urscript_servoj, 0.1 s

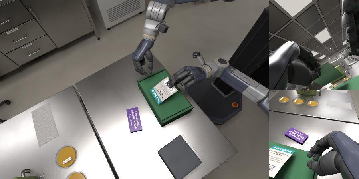R joints 37 80 -64 83 68 -70 60, 618 -101 1039, 1 53 -85, 99 -13 -7, 4, tips 15 37 125, 24 56 125, 6 56 125, -10 41 66, -21 40 59. L joints 25 64 -102 104 -46 -80 98, 572 6 1044, 94 -8 -35, -34 3 -94, 0, tips 15 -40 124, 24 -51 125, 7 -51 125, -10 -43 56, -22 -42 51. Torso joints 529. Base. Camera 808 222 1617, -15 -43 -89, -85 51 -11
servoj([0.6431, 1.3950, -1.1143, 1.4503, 1.1798, -1.2292, 1.0413]) # right
rq_move(245) # right
set_thumb([0.015, 0.037, 0.125]) # right
set_index([0.024, 0.056, 0.125]) # right
set_middle([0.006, 0.056, 0.125]) # right
set_ring([-0.010, 0.041, 0.066]) # right
set_little([-0.021, 0.040, 0.059]) # right
servoj([0.4290, 1.1241, -1.7780, 1.8144, -0.7998, -1.4000, 1.7046]) # left
rq_move(255) # left
set_thumb([0.015, -0.040, 0.124]) # left
set_index([0.024, -0.051, 0.125]) # left
set_middle([0.007, -0.051, 0.125]) # left
set_ring([-0.010, -0.043, 0.056]) # left
set_little([-0.022, -0.042, 0.051]) # left
set_torso([0.529])
set_base([0.000, 0.000, 0.0000])

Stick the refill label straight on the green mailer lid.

servoj([0.6435, 1.3939, -1.1148, 1.4511, 1.1791, -1.2280, 1.0413]) # right
set_thumb([0.015, 0.038, 0.124]) # right
set_index([0.024, 0.055, 0.125]) # right
set_ring([-0.010, 0.041, 0.065]) # right
set_little([-0.022, 0.040, 0.059]) # right
servoj([0.4035, 1.1193, -1.7729, 1.7970, -0.8016, -1.4025, 1.7057]) # left
set_thumb([0.016, -0.050, 0.121]) # left
set_index([0.022, -0.047, 0.123]) # left
set_middle([0.006, -0.045, 0.123]) # left
set_ring([-0.010, -0.044, 0.055]) # left
set_little([-0.021, -0.041, 0.051]) # left
